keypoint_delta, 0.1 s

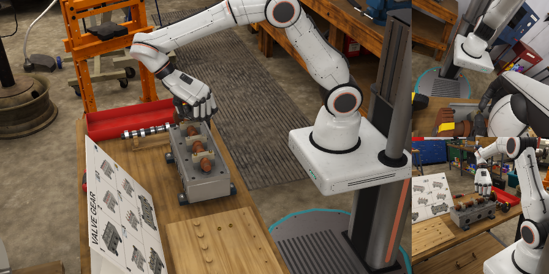R -73 807 1284, 0 100 1, 96 0 -29, 2, tips 25 50 155, 26 84 157, 9 62 105, -14 57 94, -30 56 84. Base. Camera 958, -3 56 83, 100 5 0

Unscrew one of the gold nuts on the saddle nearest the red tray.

R500501503505499499491499492t500499500i500499500m500500499r500500500l500500500 B500500500
